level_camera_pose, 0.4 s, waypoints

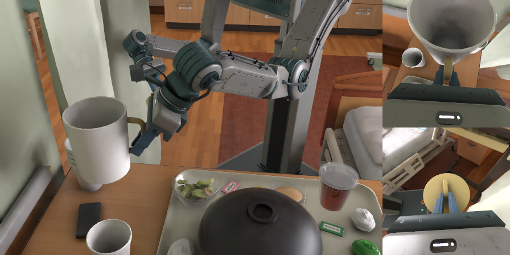R -111 662 1194, 44 69 -58, -79 -1 -61, 11. L -110 467 629, -57 82 -3, -5 0 100, 12. Camera 1506, 0 56 83, 100 1 0
R472665549544569442421499439011 L473617407443582497495500600012

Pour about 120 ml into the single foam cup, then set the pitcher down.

R472665549544569442421499439000 L473617406442581495494501600000
